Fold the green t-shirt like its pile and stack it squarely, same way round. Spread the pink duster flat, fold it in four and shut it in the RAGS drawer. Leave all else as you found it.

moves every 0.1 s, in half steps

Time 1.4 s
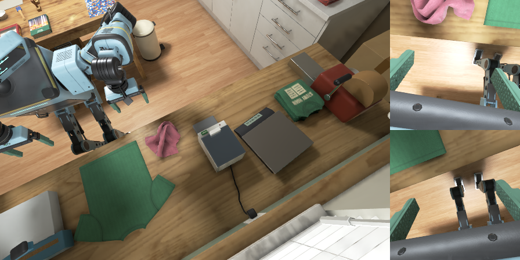C565 R335659305500600500406500466110e262623291 L425658350501600499406500466110e417617426

hold
Re504512495
Re508526490
Re514534489
Re516542487
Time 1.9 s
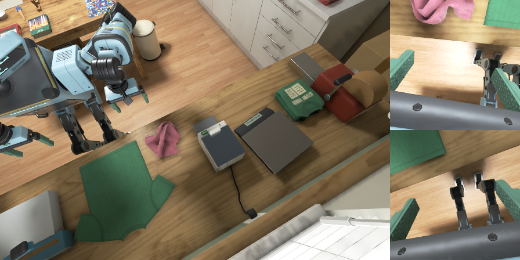C565 R335658305500600500406500466110e263627290 L425658350501600499406500466110e417617426

hold
R500500500
hold
hold
hold
B500502500
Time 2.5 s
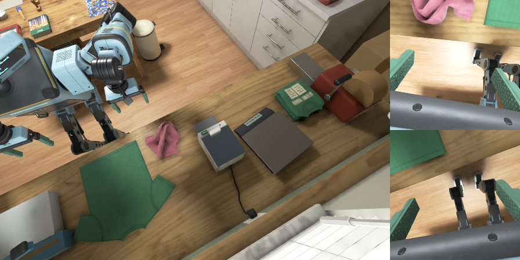C565 R335659305500600500406500466110e265631289 L425658350501600499406500466110e417617426

B502506501
B503511502
B505516502
B506521503
B507526504
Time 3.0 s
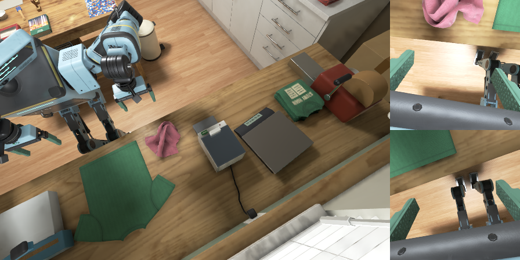C565 R344658306500600500406500465110e273631289 L434658352501600499406500465110e424617428

B508530504
B509533504
B510534504
B510535505
B510536505
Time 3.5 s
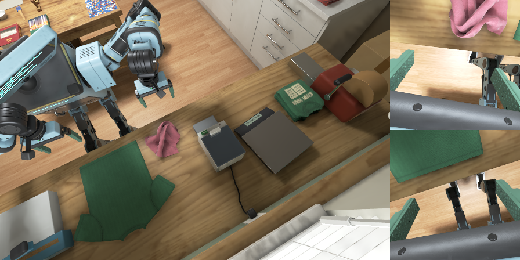C565 R365659308500600500407500464110e293631291 L454658356501600499407500463110e442617431

B510535505
B510533505
B509531504
B508528504
B506524503
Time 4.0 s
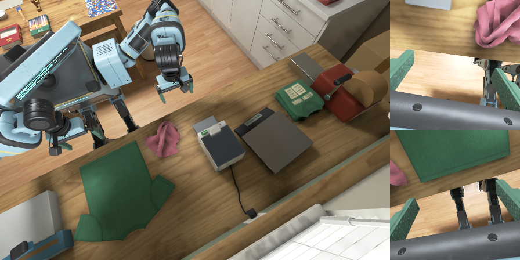C565 R384659311500600500407500462110e314631292 L473658360501600499408500462110e460617435

B505520503
B504515502
B503509501
B501504500
hold
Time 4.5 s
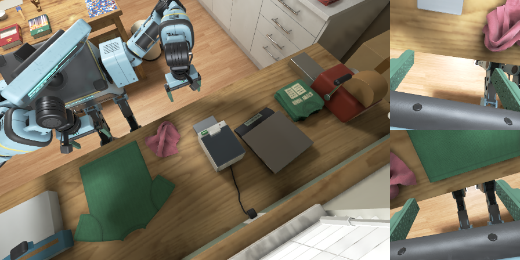C565 R391659312500600500408500462110e322631293 L479658362501600499408500461110e468617437

hold
hold
hold
L519498504498492497500
L539496508497486495500
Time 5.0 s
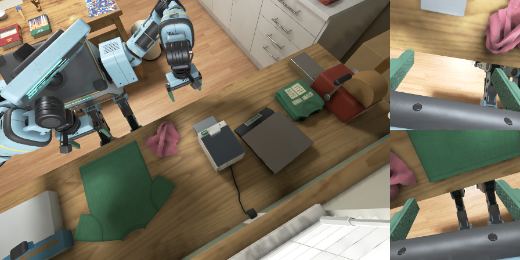C565 R390659312500600500408500462110e321631293 L482658362502600498409501458110e468617438

L551494512494482494500
L558494513493480493500
L561492513493478490500
L564492514493476490500
L569492515493474490500
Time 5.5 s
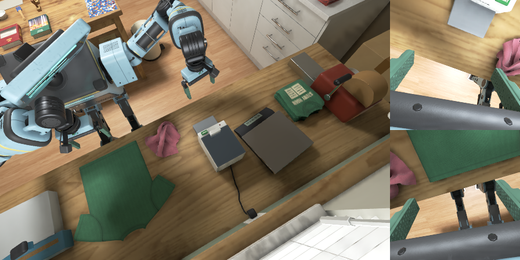C565 R390659312500600500408500462110e321631293 L498656366510599493420504440110e468620441

L572490516492474488500
L576490518492474488500
L576490518491472489500
L578492518491472489500
L578490518492472488500
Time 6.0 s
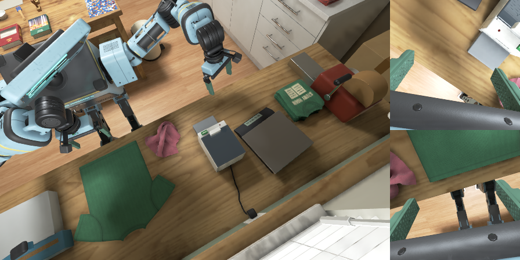C565 R391659312500600500408500462110e321631293 L519653371522597489439505421110e469621441

L578490518492472488500e500492488
L577488517492472488500
L573490517492474488500
L573490517492474488500
L570490517492474488500
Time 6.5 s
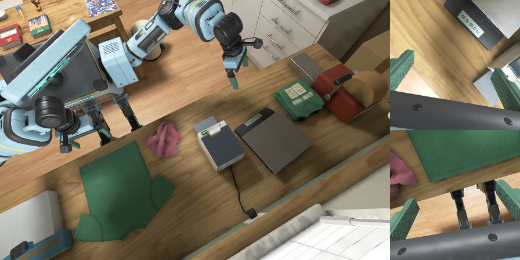C565 R391658312500600500408500462110e321631293 L540651376534593490462504408110e470620436

L567490516492476488500
L562490515493478490500
L557492515495478492500
L552492514495480492500
L545492511495484492500
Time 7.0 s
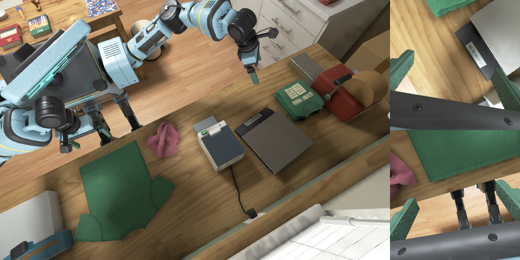C565 R391659312500600500408500462110e321631293 L556648380543590492481501402110e472620430

L526496507
L508498502499498498500
hold
hold
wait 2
L499500503
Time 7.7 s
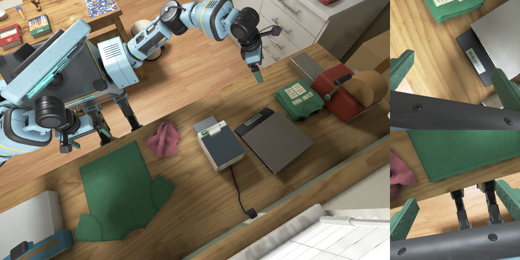C565 R391659312500600500408500462110e322631293 L558648381545589493484500401110e473620428

L500498504499500498500
L503498508
L502496511499500498500
L503496512498502497500
L504494514496502498500
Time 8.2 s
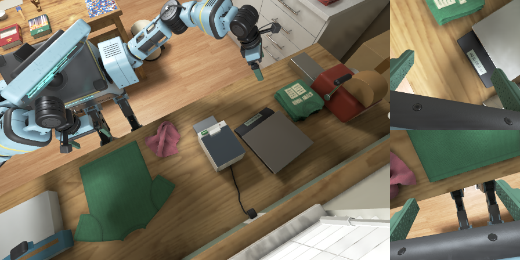C565 R391659312500600500408500462110e322631293 L558647383547588491483499401110e472621431

L504494517496500498500
L505494518497502495500
L505492518496502493500
L506492520494502494500
L506492520494502494500
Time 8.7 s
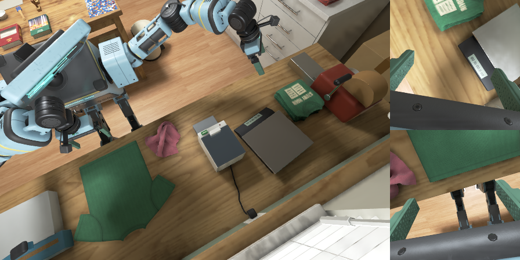C565 R391659312500600500408500462110e321631293 L559645388550585487481495402110e472624437

L505494518496504493500
L506492517496504493500e501520523
L506494517493504493500e504524524
L505494516493504493500e502528525
L505492511495506492500e502530522
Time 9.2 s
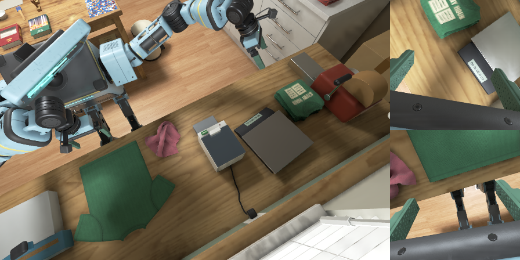C565 R391659312500600500408500462110e321631293 L561643393555581480477491403110e472629443

L505490508493506490500e503528519
L504490507491506489500e505530518
L505488504492506488500e504534517
L504486500492506488500e504536514
L504484495491506487500e507534510
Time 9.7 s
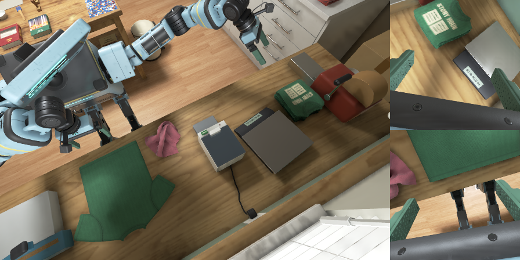C565 R391658312500600500408500462110e321630293 L562640395562573471471487405110e473638448

L502478492490508485500e507534507
L501474487492508484500e507534503
L499470484491508482500e509536499
L498464482491508482500e510532493
L496456479490508480500e509528492
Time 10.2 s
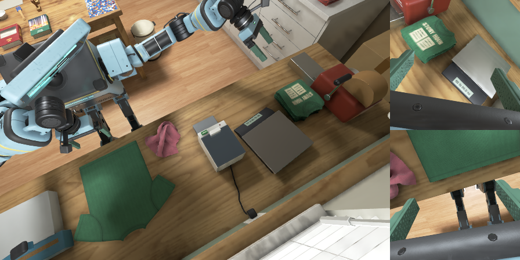C565 R391659312500600500408500462110e321631293 L562632391570560460461484409110e475648448

L493450478491508479500e512524485
L490444478490508478500e512526482
L488438477489508476500e511522484
L483430478488506474500e513516480
L478422481490504473500
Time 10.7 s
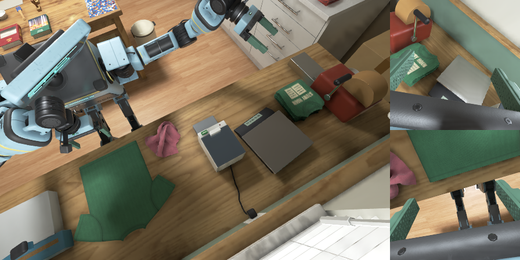C565 R391658312500600500408500462110e322631293 L559616385577539450452485414110e478654444

L475420480489506476500
L479448452487518491500e519508448
Re500500500 L472500394490532514500e523502428
L449550336499540532500e519498419
L417574308511542538500e515492416
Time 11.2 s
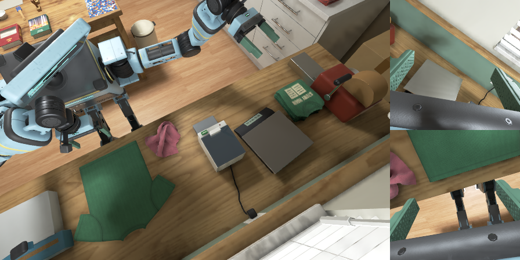C565 R391659312500600500408500462110e322631293 L550610363564536432435477428110e484655428

L395576318518540536500e509490418
L380570337522538534500e504488421
L374564360524534530500e503478420
L370556377528532525500e496474427
L368554395531530523500e491474427
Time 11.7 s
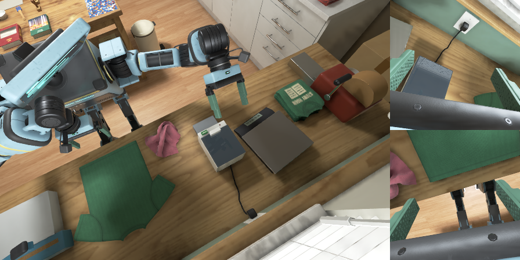C565 R391658312500600500408500462110e321630293 L518628319524564427422469446110e485650406

L372548416532524520500e488472429
L379542435531522515500e485468440
L385538451531520511500e483464444
L392536462531516508500e481470448
L403532472532512505500e478470448
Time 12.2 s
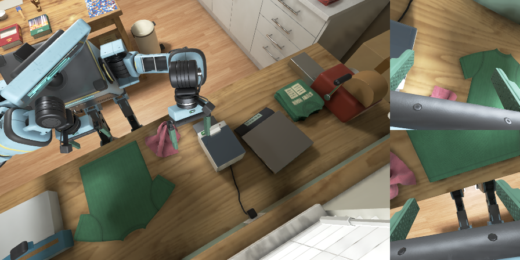C565 R391659312500600500408500462110e322631293 L486640302502585448416473453110e481642390

L413528480531512504500e477470453
L421524489529510500500e477470460
L431520497526506500500e477468465
L441518500525504498500e477470472
L449516502524504496500e477474472
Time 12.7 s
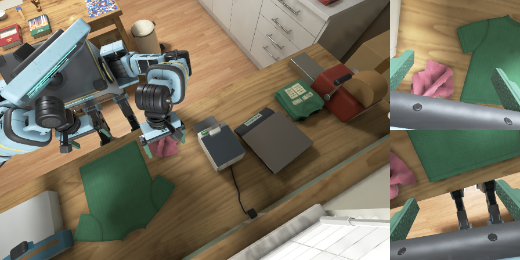C565 R391659312500600500408500462110e322631293 L465646299498596473412485454110e474634379

L457514504521502496500e479478475
L463512505517502496500e483480480
L468510506515502497500e484482482
L475506506514500496500e484482486
L480504506512500497500e487488487
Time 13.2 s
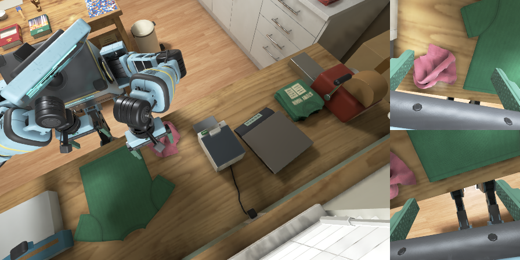C565 R391658312500600500408500462110e322631293 L455649300502599489411497454110e469628374

L486504504508500497500e491490494
L491504504506500498500
hold
L498500501
hold
hold
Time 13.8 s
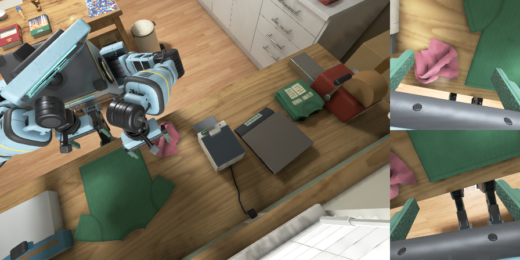C565 R391659312500600500408500462110e322631293 L452650301503600494411500454110e468627373

R510514508497498499491e503492505 L503516486497500499491
R521530515496498498480e505488508 L506534472496500498480
R526540519496496498500e513496509 L509546466495500496500
R526544519496496498483 L509550463492500495482
R529548519493496497500 L508556461492500495500
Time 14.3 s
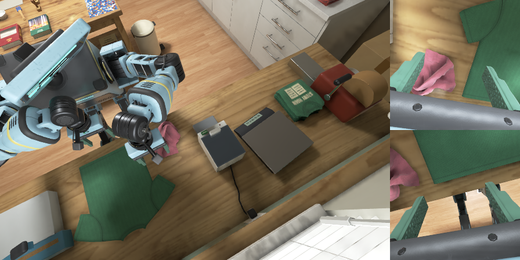C565 R396666316502600497409500459076e324630295 L454659294506599490411500453077e468630370

R530550521493496497485 L509560463492500495485
R529554519493494497500 L508564464491500497500
R528556518493494497485 L509566466491500497485
R524560515492496495500 L508568469491500497500e507526496
R523560514494496494493 L506570472491500497493e506522498
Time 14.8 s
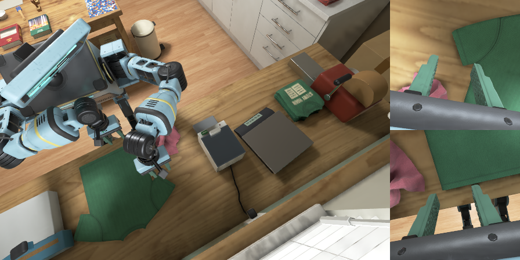C565 R404681321505599490410500456047e331636297 L457676284509598482412500453048e470638367

R519560511495496496500 L504570476492500495500e506530494
R517558508 L503570479e503534491
R514560507 L502570482497500499500e503530493
R512558507 L503570486
R509554506 L501564490
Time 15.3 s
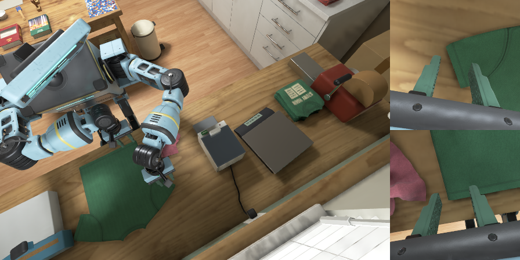C565 R408698323506599488411500454040e335644297 L458696279511597479412500453041e471647365

R508550505 L499560491
R507546503 L500554493
R506538501 L500546496
R503522501 L499526498
L500510500
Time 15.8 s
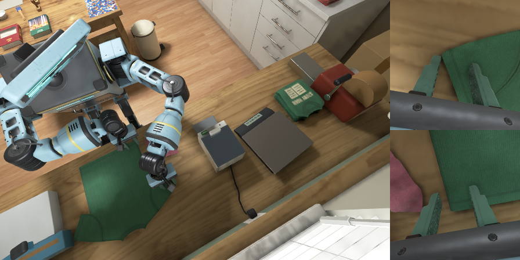C565 R410709324506599488411500454040e337650297 L457709277511597479412500453041e471653363

hold
R500500500500498500500
R500500500
hold
R500502500 L500500500
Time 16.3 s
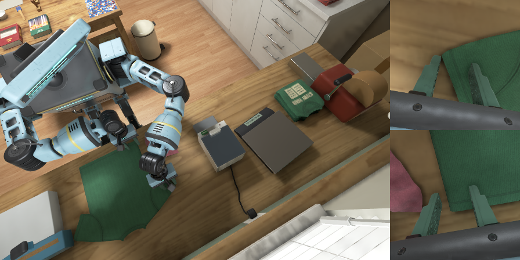C565 R410709324506599488412500453040e337650297 L458709277511597478412500453041e471653364

R500510500 L502508499
R499520498 L503520498
R501524497500502500500 L503526498
R500522496 L503524498500502500500
R501516497 L503514498
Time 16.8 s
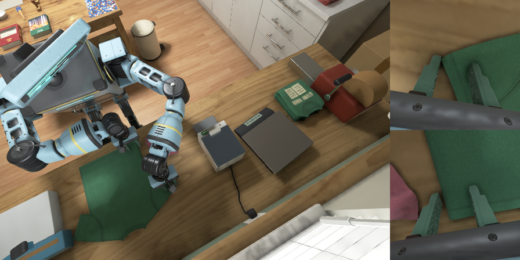C565 R409714323506599488411500454040e337652297 L458713276511597478411499454041e471655363

R500508500 L503512501
R502508499
L503510501
hold
R500506500 L503508501
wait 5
R499506498500500500496 L502508499502500499494
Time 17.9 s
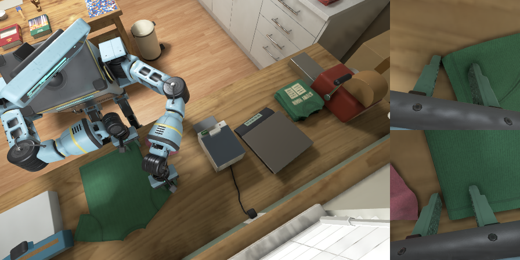C565 R410714323506599487411500454040e338653297 L458713276510597478411499454041e471656363

R498506497 L499508498
R496506498502500499494 L497508499502498499490
R495506496 L497510499
R495506496500500500493 L496508498502500499495
R495506496 L493508497
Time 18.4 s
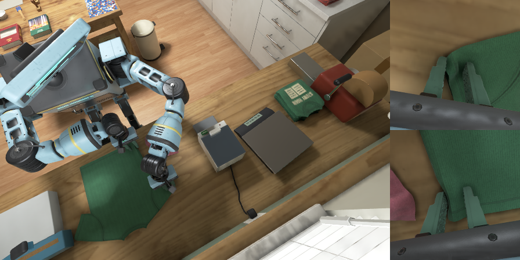C565 R408714323506599487411500454024e337652296 L457713276511597478411499454025e470656363

R495506496500500500496 L496510498502500499495
R492506495 L494510499
R493506497502500499495 L494508499502500499495
R495506496 L493508497
R495506496500500500496 L496510498502500499496
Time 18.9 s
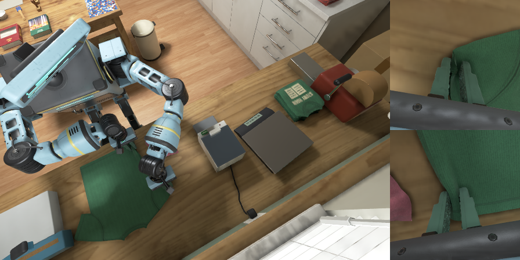C565 R407714322507599488411500454015e335652295 L456713275511597478411500454015e469656362

R492506495 L493510497
R494508494500498500495 L493508497500500500495
R494506494500498500495 L493508497501500502495
R495506496 L496508498
hold
